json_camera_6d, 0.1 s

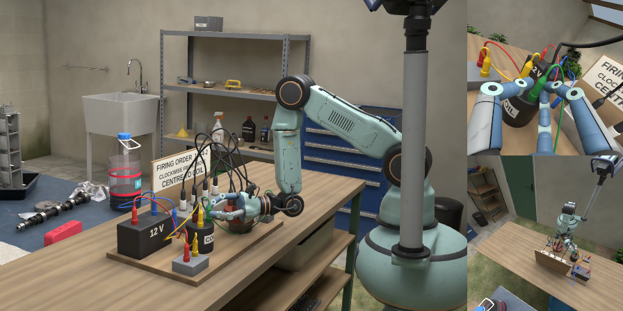R -68 165 1510, -97 6 -25, -25 -24 94, 13, tips 0 -29 144, 7 2 146, -6 2 146. Base. Camera 1491, 3 -97 -24
{"arm": {"position": [-0.068, 0.165, 1.510], "rotation": [0.000, -0.970, -0.245, -0.253, -0.237, 0.938], "gripper": 0.013, "thumb": [0.000, -0.029, 0.144], "index": [0.007, 0.002, 0.146], "middle": [-0.006, 0.002, 0.146]}, "base": [0.000, 0.000, 0.000]}

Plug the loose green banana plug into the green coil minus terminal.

{"arm": {"position": [-0.068, 0.166, 1.509], "rotation": [-0.002, -0.969, -0.247, -0.254, -0.238, 0.937], "gripper": 0.025, "thumb": [0.000, -0.040, 0.143], "index": [0.008, 0.005, 0.147], "middle": [-0.009, 0.004, 0.147]}, "base": [0.000, 0.000, 0.000]}
